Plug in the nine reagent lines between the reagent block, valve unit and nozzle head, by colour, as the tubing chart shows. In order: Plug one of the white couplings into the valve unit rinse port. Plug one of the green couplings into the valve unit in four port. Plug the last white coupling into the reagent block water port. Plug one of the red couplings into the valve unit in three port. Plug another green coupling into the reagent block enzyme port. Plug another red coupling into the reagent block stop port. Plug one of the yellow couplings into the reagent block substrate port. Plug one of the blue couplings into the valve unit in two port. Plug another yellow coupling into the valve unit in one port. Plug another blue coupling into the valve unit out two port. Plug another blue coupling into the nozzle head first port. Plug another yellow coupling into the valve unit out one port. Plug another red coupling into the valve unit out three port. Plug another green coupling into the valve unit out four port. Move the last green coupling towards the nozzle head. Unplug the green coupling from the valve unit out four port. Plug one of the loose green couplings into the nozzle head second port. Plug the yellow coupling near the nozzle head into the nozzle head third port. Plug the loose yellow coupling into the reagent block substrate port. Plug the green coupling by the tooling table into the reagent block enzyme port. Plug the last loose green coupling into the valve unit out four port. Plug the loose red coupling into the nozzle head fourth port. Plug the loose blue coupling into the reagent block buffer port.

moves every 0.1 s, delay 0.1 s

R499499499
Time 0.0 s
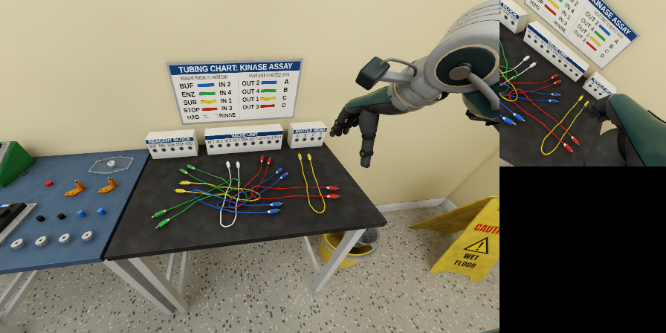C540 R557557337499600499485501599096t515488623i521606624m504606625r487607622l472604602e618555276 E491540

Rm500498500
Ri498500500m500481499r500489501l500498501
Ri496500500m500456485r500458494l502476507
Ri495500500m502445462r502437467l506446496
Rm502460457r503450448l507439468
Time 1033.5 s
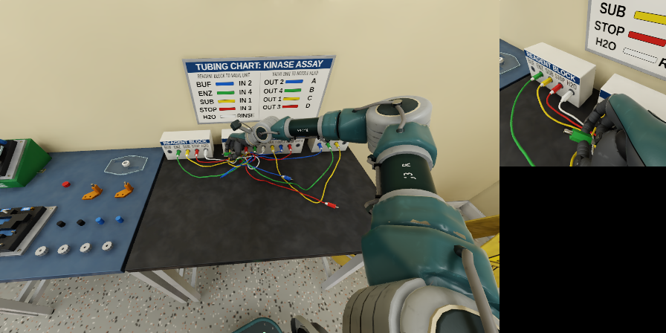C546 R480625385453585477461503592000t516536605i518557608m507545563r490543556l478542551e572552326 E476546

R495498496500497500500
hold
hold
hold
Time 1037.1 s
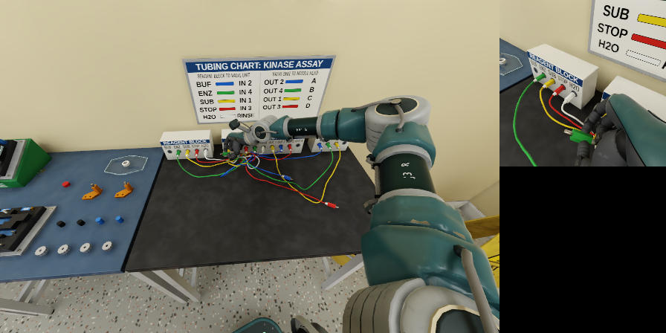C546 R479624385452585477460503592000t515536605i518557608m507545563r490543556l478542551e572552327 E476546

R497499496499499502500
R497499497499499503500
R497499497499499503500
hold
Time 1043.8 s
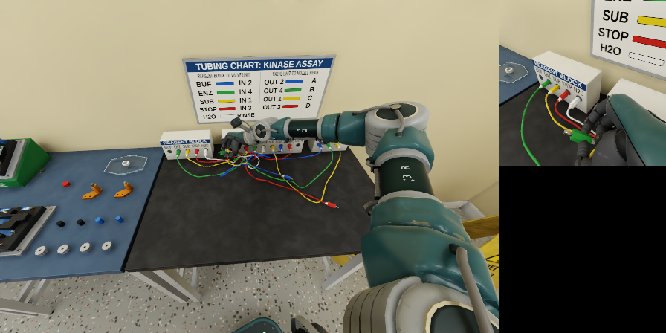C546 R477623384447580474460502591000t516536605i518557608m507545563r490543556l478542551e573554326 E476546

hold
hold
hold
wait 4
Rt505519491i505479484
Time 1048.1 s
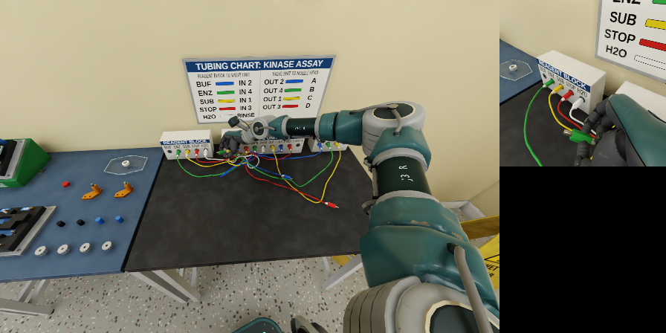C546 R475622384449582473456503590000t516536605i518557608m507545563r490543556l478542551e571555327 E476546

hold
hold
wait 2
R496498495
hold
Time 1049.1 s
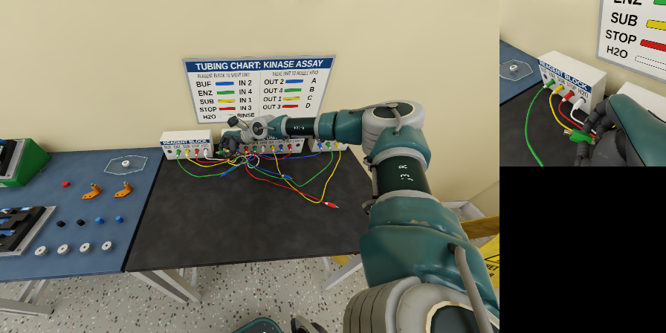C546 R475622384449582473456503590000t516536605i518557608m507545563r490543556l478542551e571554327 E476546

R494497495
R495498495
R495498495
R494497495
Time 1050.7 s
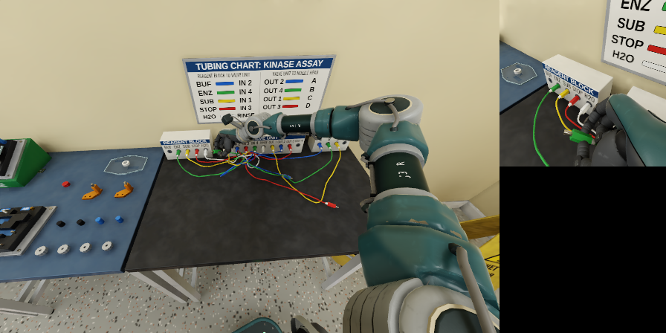C546 R470619382449581472456503590000t516536605i518557608m507545563r490543556l478542551e569552328 E476546

R495498495500501500500
R494497495
R494497495
R495497495
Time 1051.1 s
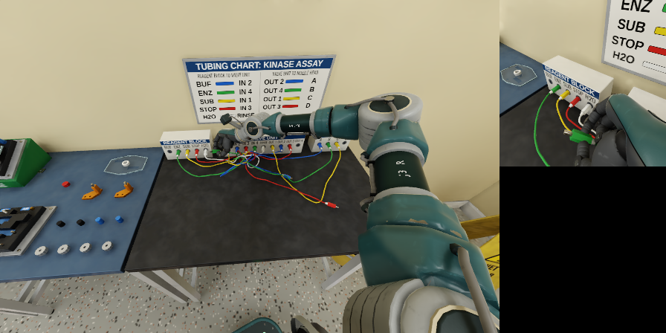C546 R469619382448581473458503591000t516536605i518557608m507545563r490543556l478542551e568551328 E476546

R495498495
R495498495
R494498495
R494497495
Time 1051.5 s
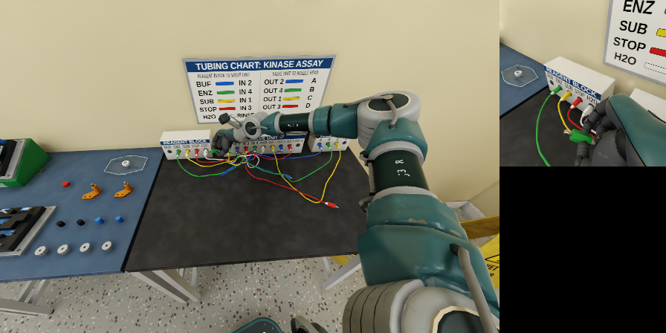C546 R468618382448581473458503590000t516536605i518557608m507545563r490543556l478542551e567550328 E476546

R495497495
R495497494
R495498494
R494498495
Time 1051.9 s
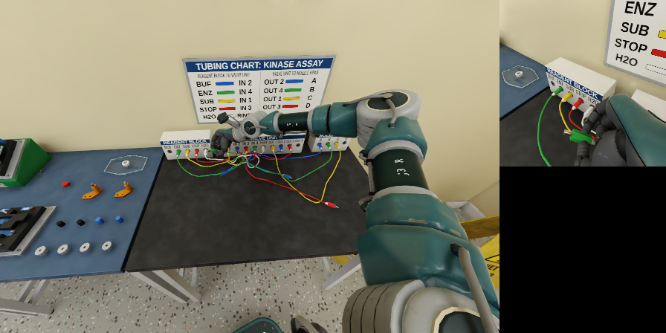C546 R467617381448581473458503590000t516536605i518557608m507545563r490543556l478542551e567549328 E476546

R494497495
hold
R495497495
R495497495
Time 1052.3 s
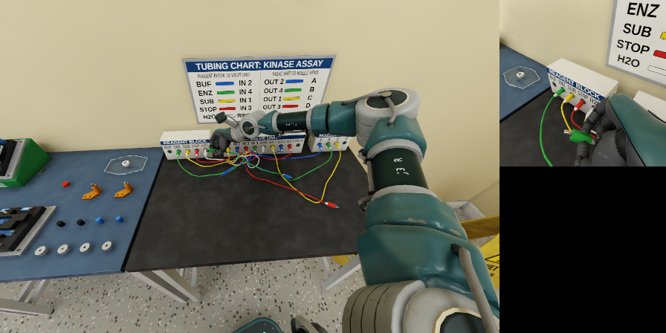C546 R466617381448581473458503591000t516536605i518557608m507545563r490543556l478542551e566549328 E476546

R494497495
hold
R495498496
R495498495500501500500
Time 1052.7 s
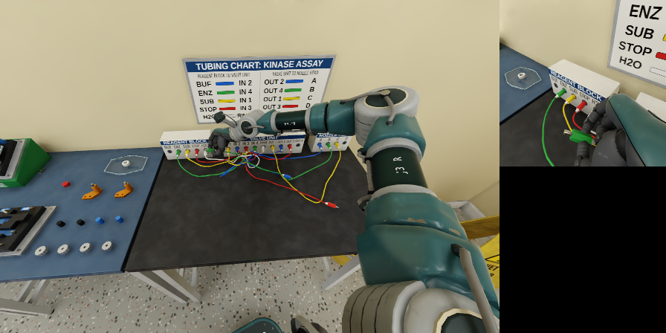C546 R465616381448581473457503590000t516536605i518557608m507545563r490543556l478542551e566548329 E476546

R495498495
R496498495
R496498496
R495498495
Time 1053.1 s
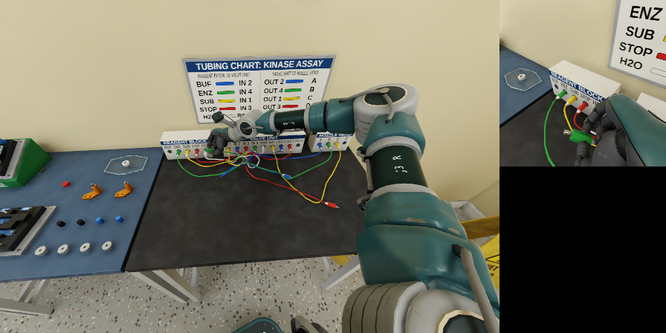C546 R464616380447581473458503591000t516536605i518557608m507545563r490543556l478542551e565547329 E476546

R495497495e497499501
R495497495e496496501
R495498495e497499501
R495498495
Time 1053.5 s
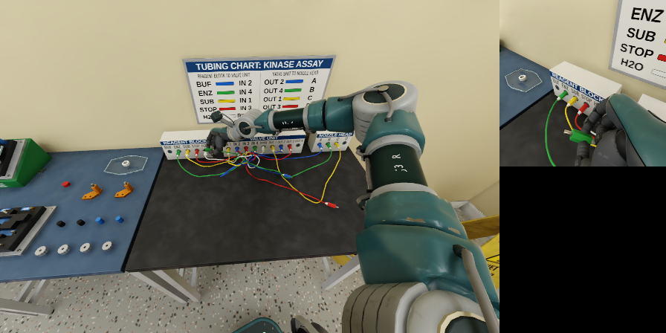C546 R463615380447581474458503591000t516536605i518557608m507545563r490543556l478542551e564546329 E476546

R495498495
R495498495
R495498495
R495498495499500500500
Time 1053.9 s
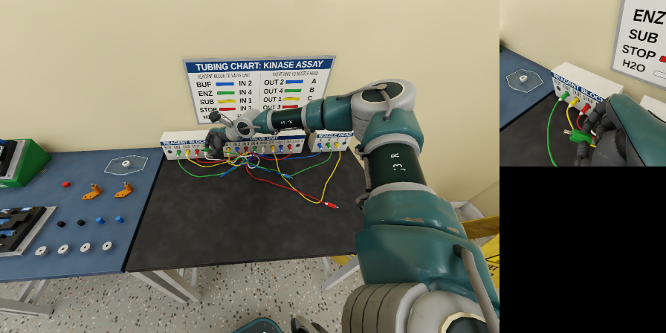C546 R462615380447581473458503591000t516536605i518557608m507545563r490543556l478542551e563546329 E476546

R495498495
R495498495
R495497495
hold
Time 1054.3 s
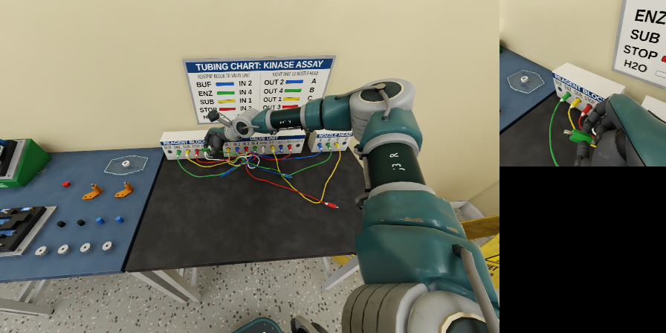C546 R461614379447580473459503591000t516536605i518557608m507545563r490543556l478542551e563545329 E476546

R496498495t505520488i505479485
hold
R497499496
hold
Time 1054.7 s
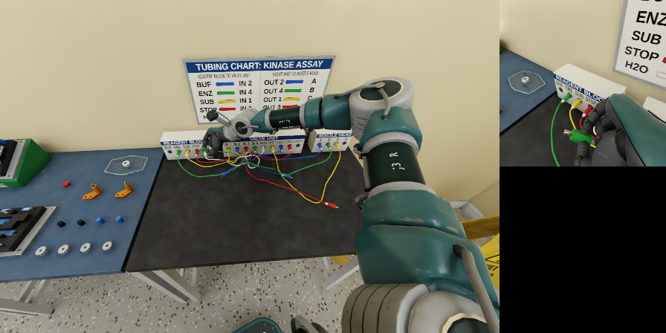C546 R461614379447580473459503591000t516536605i518557608m507545563r490543556l478542551e562545329 E476546

hold
hold
hold
hold
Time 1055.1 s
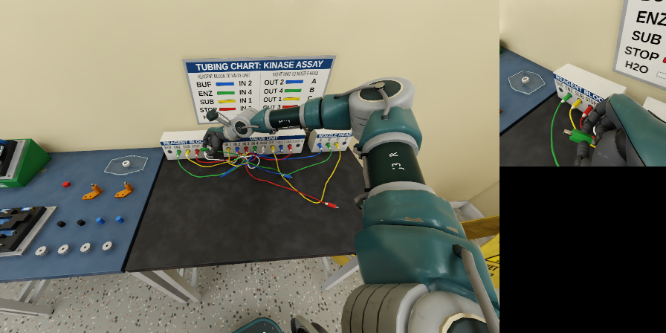C546 R461614379447580473459503591000t516536605i518557608m507545563r490543556l478542551e562545329 E476546

hold
hold
hold
hold
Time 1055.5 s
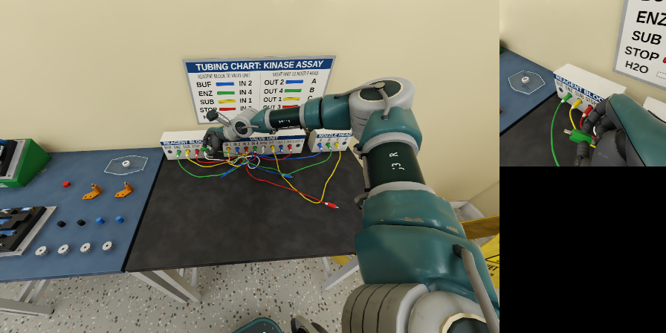C546 R461614379447580473459503591000t516536605i518557608m507545563r490543556l478542551e562545329 E476546

hold
hold
hold
hold
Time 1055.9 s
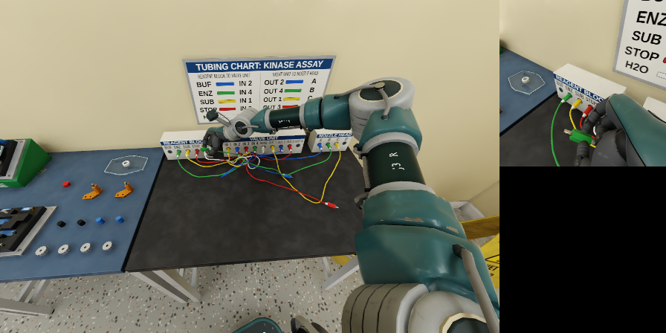C546 R461614379447580473459503591000t516536605i518557608m507545563r490543556l478542551e562545330 E476546

hold
hold
hold
hold
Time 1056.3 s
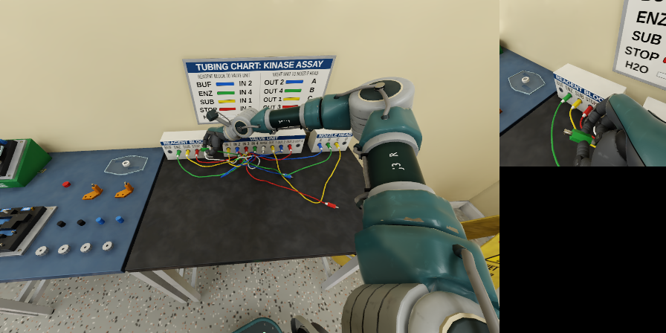C546 R461614379447580473459503591000t516536605i518557608m507545563r490543556l478542551e562545330 E476546

hold
hold
hold
hold
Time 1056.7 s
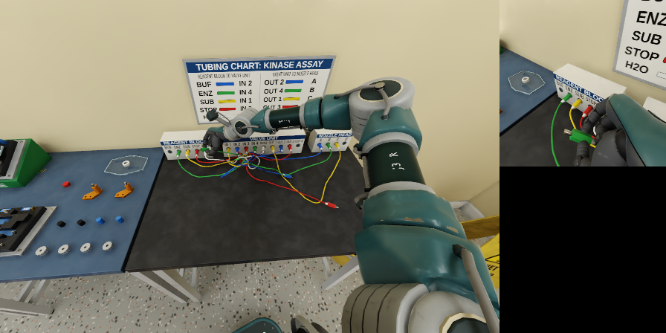C546 R461614379447580473459503591000t516536605i518557608m507545563r490543556l478542551e562545330 E476546

hold
hold
hold
hold
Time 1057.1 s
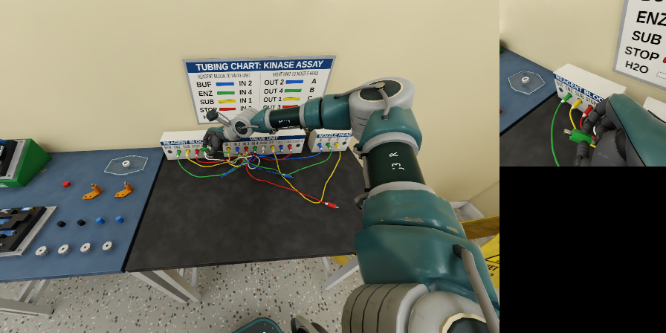C546 R461614379447580473459503591000t516536605i518557608m507545563r490543556l478542551e562545330 E476546

hold
hold
hold
R497498496
R496498495
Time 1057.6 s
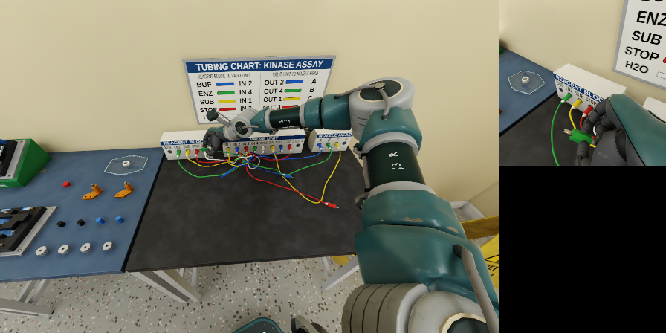C546 R461614379447580473459503591000t516536605i518557608m507545563r490543556l478542551e562545329 E476546

R495498495
R495498495
R495497495500500500500
R495497495
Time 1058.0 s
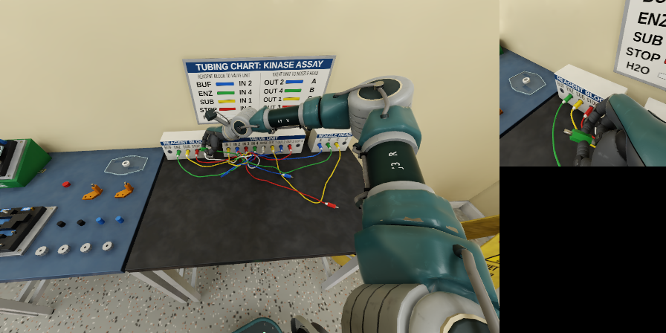C546 R460613379447580473459503591000t516536605i518557608m507545563r490543556l478542551e562544330 E476546

R495497495
R495498495
R495498495
R495498495
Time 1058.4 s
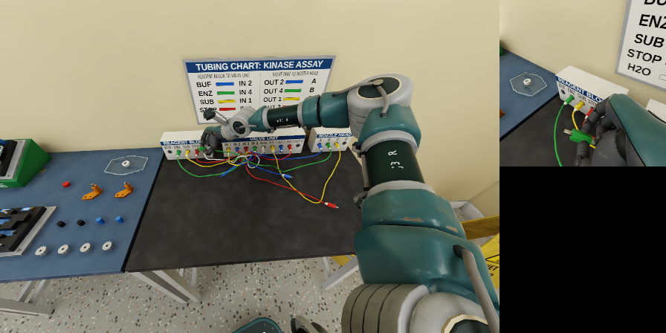C546 R459612378446580473459503591000t516536605i518557608m507545563r490543556l478542551e561544330 E476546

R495497495
R495497495500500500500
R495498495
R495498495
